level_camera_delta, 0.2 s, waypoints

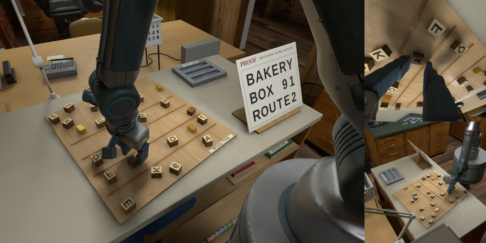R -133 464 406, -7 96 28, -85 -20 48, 34. Base. Camera 514, 2 66 75, 100 -3 0

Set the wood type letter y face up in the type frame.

R502511499500499500500 B501500500
